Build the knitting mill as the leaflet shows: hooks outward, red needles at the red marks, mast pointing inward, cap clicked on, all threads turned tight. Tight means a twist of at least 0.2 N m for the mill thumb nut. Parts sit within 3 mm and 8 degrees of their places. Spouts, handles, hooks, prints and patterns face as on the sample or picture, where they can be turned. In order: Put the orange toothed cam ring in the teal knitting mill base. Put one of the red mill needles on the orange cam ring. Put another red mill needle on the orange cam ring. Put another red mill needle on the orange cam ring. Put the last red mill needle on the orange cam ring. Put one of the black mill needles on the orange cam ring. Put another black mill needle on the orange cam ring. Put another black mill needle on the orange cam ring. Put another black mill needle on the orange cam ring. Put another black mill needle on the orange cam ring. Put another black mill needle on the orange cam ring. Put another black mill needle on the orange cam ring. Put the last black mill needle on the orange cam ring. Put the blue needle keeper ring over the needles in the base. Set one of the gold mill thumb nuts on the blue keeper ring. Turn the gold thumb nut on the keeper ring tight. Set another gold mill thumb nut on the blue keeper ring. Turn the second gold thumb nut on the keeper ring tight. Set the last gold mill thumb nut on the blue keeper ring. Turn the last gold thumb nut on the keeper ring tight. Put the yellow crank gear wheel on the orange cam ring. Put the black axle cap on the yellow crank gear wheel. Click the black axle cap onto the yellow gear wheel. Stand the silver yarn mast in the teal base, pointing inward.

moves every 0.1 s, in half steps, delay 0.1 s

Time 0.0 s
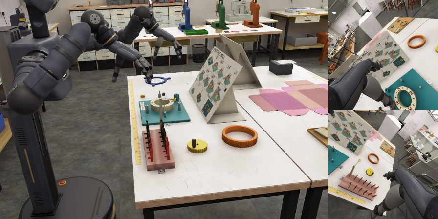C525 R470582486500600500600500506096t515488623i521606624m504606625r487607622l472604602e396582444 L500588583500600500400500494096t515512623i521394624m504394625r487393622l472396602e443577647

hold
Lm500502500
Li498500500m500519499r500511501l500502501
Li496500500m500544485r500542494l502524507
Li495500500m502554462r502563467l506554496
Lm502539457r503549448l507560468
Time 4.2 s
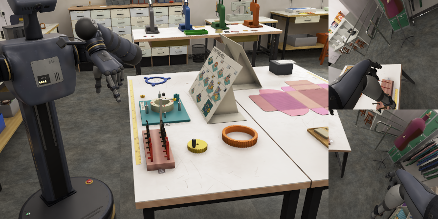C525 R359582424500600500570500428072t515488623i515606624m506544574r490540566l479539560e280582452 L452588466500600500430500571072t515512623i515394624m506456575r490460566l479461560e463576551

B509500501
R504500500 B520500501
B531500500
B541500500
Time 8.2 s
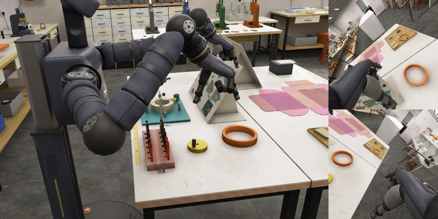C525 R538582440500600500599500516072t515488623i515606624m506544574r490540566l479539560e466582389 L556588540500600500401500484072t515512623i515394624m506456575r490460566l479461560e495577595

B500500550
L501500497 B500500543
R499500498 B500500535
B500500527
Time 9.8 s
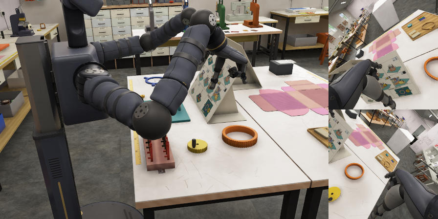C525 R550582467500600500594500535072t515488623i515606624m506544574r490540566l479539560e492582405 L550591565501600499408500462072t515512623i515394624m506456575r490460566l479461560e477577611

L521572437488478493500e516512466
L520584430487474491500e515512464
L515594426486472490500e516512459
L510602427485472488500e515518457
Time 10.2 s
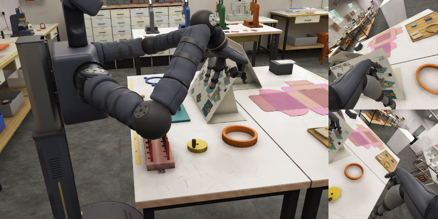C525 R550582466500600500594500535072t515488623i515606624m506544574r490540566l479539560e492581404 L555608551507599491416501446072t515512623i515394624m506456575r490460566l479461560e480579604

L507600429484472486500e512518456
L502596437485474488500e512516456
L500586448485478488500e510516460
L497570459486482490500e507510470
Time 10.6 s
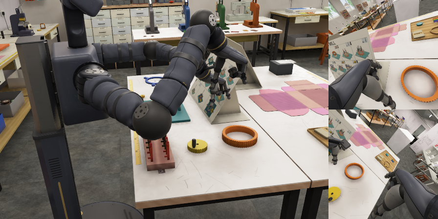C525 R550582466500600500594500535072t515488623i515606624m506544574r490540566l479539560e492582405 L556629536518597483428501431072t515512623i515395624m506456575r490460566l479461560e483583595

L495554470489486490500e505506475
L497534481491490494500e504506481
L498516489496494498500
hold
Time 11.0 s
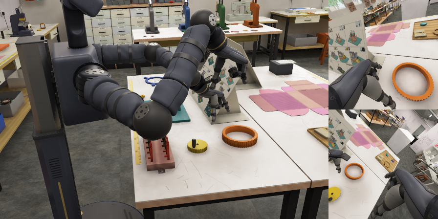C525 R550582466500600500594500535072t515488623i515606624m506544574r490540566l479539560e492582405 L556639530526594478435500424072t515512623i515395624m506456575r490460566l479461560e484585589

L498502501
hold
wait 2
R504506507501496502500
R514518517503490508500
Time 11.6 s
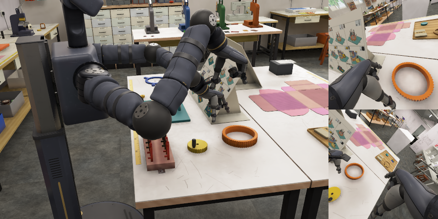C525 R550582466500600500594500535072t515488623i515606624m506544574r490540566l479539560e492582405 L556640530526594478435500424072t515512623i515395624m506456575r490460566l479461560e484585589

R524534530505482516500e522506517
R535548544510474520500e526504522 Le502498499
R543560556513468520500e531508526
R546572561516466521500e539508535
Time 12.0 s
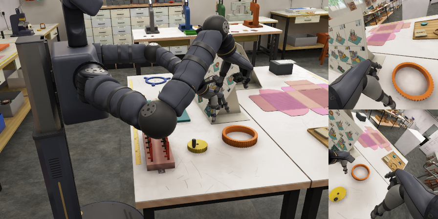C525 R554589473489599504588508547072t515488623i515606624m506544574r490540566l479539560e496583408 L556640530526594478436500424072t515512623i515395624m506456575r490460566l479461560e484585589

R552584566518468521500e539510539
R558594568522472519500e540514543
R560600564522478517500e540514548
R563604554521484510500e540512551
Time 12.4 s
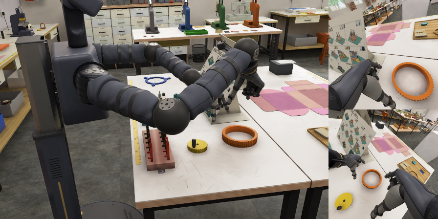C525 R565606487472595512572513568072t515488623i515606624m506544574r490540566l479539560e505585417 L556639530526594478435500424072t515512623i515395624m506456575r490460566l479461560e484585589

R564604544517490504500e534510549
R564600533513496499500e528516548
R562592522510500494500e525516546
R557582511505504490500e520510539
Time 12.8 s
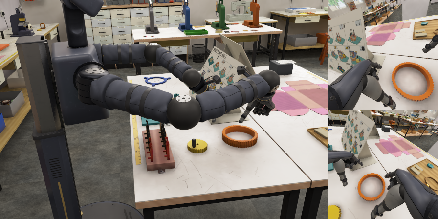C525 R578628498465591521565508576072t515488623i515606624m506544574r490540566l479539560e513588428 L556640530526594478435500424072t515512623i515395624m506456575r490460566l479461560e484585589

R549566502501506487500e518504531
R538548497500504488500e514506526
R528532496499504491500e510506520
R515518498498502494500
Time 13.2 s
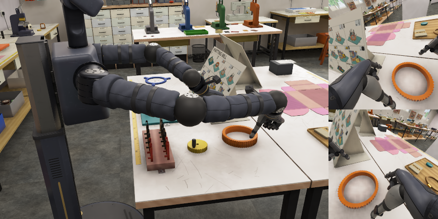C525 R589643499472593524567501574072t515488623i515606624m506544574r490540566l479539560e517590436 L556640530526594478435500424072t515512623i515395624m506456575r490460566l479461560e484585589

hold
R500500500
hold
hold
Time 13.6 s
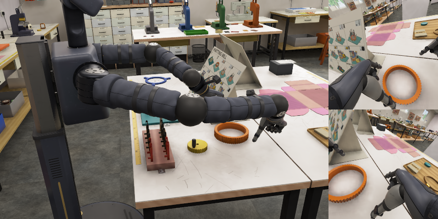C525 R592646498475594523568500574072t515488623i515606624m506544574r490540566l479539560e517590438 L556640530526594478435500424072t515512623i515395624m506456575r490460566l479461560e484585589

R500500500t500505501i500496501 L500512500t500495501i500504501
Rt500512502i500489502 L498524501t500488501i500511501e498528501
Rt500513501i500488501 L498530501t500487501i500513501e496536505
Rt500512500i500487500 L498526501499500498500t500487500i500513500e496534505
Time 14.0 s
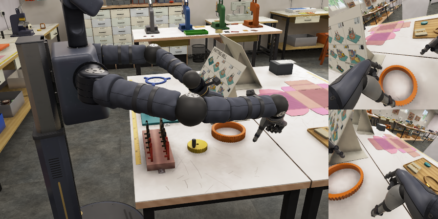C525 R592646498475594523568500574063t515494624i515600625m506544574r490540566l479539560e517590438 L556642530526594478435500424063t515506624i515401625m506456575r490460566l479461560e484587589

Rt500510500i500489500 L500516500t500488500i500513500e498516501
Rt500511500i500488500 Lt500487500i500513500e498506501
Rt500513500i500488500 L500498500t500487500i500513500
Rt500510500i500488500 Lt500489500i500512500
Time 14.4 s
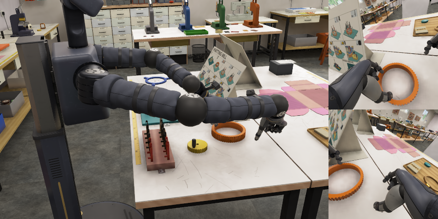C525 R592646498475594523568500574040t515508625i515584626m506544574r490540566l479539560e517590438 L556646530526594478435500424037t515490624i515418625m506456575r490460566l479461560e483592589

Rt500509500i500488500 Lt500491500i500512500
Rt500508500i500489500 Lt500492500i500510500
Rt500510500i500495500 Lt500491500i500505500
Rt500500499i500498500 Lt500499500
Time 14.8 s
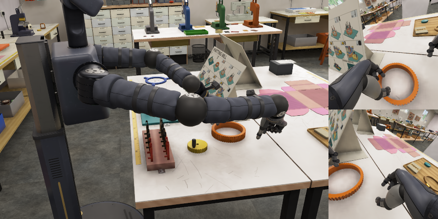C525 R592646498475594523568500574020t515521625i516568626m506544574r490540566l479539560e517590438 L556646530526594478435500424017t515477624i515433625m506456575r490460566l479461560e483592589

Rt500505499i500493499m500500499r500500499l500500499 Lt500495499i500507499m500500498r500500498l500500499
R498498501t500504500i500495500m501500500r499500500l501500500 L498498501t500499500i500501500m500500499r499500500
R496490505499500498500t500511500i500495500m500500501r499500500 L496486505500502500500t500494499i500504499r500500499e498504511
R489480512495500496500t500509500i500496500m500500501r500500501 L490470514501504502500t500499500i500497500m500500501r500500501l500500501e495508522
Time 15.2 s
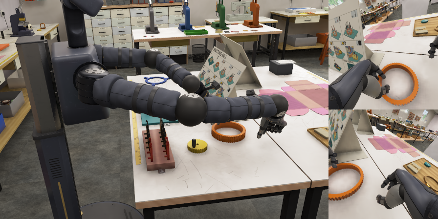C525 R591646499475594523568500574011t515527624i516562625m506544574r490540566l479539559e517590438 L556646530526594478435500424009t515472624i516438625m506456573r490460565l478461559e483592589

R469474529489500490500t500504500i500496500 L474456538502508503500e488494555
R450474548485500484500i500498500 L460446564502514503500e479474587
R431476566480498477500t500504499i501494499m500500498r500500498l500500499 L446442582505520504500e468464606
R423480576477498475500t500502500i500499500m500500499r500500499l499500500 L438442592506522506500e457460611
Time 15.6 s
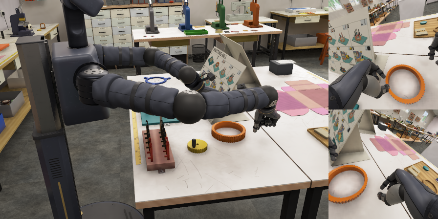C525 R586642504482597517568500573002t515534624i516558626m506544575r490540567l479539560e515585433 L551637538523595477431500428009t515470624i516436625m506456574r490460566l478461560e481590600

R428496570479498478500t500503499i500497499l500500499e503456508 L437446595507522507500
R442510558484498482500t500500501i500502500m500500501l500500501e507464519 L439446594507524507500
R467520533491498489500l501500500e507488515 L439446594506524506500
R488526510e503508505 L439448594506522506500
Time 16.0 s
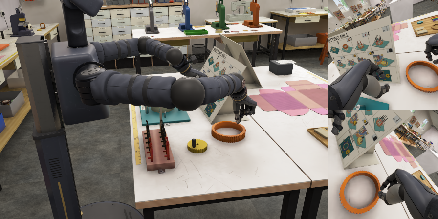C525 R572640518499600501567500575000t515537624i516555625m506544574r490540566l479539559e515575433 L537625558516596479420501441009t515471624i516436625m506456574r490460566l478461560e469581624

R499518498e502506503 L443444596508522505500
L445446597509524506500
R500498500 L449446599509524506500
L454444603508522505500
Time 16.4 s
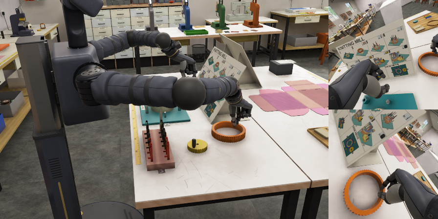C525 R570644519500600500566500575000t515537625i516557625m506544574r490540566l479539559e515576434 L524613579509598482411500455009t515471624i516436625m506456574r490460566l478461560e450576643

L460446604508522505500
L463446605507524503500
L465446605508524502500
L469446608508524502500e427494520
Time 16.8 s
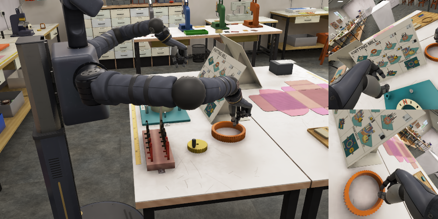C525 R570644519500600500566500575000t515537625i516557625m506544574r490540566l479539559e515576434 L515601602504599486404500471009t515471624i516436625m506456574r490460566l478461560e430574653

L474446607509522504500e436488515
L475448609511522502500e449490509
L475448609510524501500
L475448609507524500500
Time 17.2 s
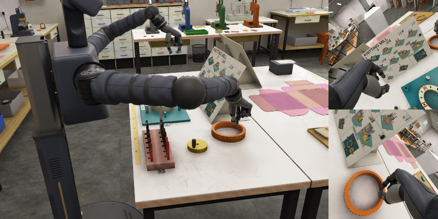C525 R570644519500600500566500575000t515537625i516557625m506544574r490540566l479539559e515576434 L508590626501600493401500488009t515471624i516436625m506456574r490460566l478461560e415573657

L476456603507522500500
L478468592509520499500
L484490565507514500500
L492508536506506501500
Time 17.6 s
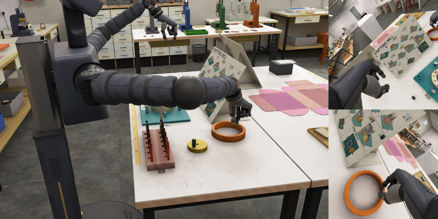C525 R570644519500600500566500575000t515537625i516557625m506544574r490540566l479539559e515576434 L503580648500600498400501505009t515471624i516436625m506456574r490460566l478461560e411572657

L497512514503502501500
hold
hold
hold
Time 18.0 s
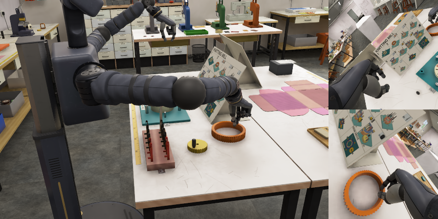C525 R570644519500600500566500575000t515537625i516557625m506544574r490540566l479539559e515576434 L502582653500600500400500508009t515471624i516436625m506456574r490460566l478461560e409573657

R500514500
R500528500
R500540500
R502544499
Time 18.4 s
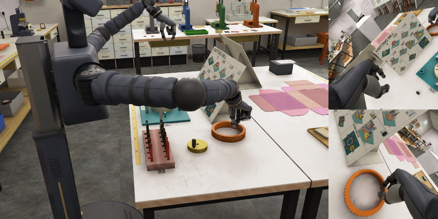C525 R570648519500600500566500575000t515537625i516557625m506544574r490540566l479539559e516577434 L502582653500600500400500508009t515471624i516436625m506456574r490460566l478461560e409573657

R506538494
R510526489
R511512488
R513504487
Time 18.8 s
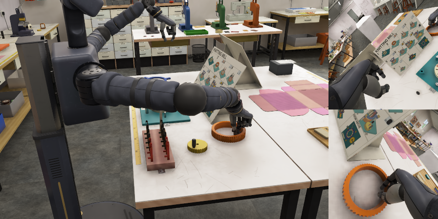C525 R572655518500600500566500575000t515537625i516557625m506544574r490540566l479539559e516581435 L502582653500600500400500508009t515471624i516436625m506456574r490460566l478461560e409573657

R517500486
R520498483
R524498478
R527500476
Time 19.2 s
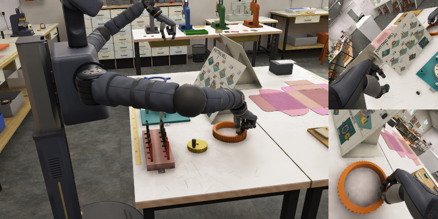C525 R576655515500600500566500575000t515537625i516557625m506544574r490540566l479539559e516582434 L502582653500600500400500508009t515471624i516436625m506456574r490460566l478461560e409573657

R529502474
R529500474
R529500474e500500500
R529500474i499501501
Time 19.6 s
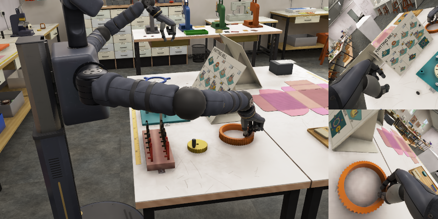C525 R582655509500600500566500575000t515537625i516557625m506544574r490540566l479539559e516584434 L502582653500600500400500508009t515471624i516436625m506456574r490460566l478461560e409573657

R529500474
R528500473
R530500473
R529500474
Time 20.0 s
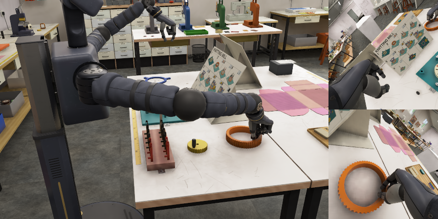C525 R588655503500600500566500575000t515537625i516558626m506544574r490540566l479539559e516585434 L502582653500600500400500508009t515471624i516436625m506456574r490460566l478461560e409573657

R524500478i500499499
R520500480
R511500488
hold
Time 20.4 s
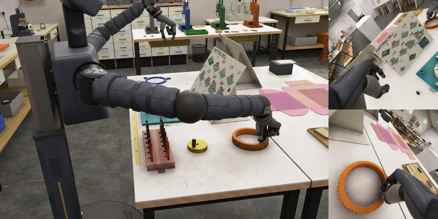C525 R593655499500600500566500575000t515537625i516557625m506544574r490540566l479539559e516587435 L502582653500600500400500508009t515471624i516436625m506456574r490460566l478461560e409573657

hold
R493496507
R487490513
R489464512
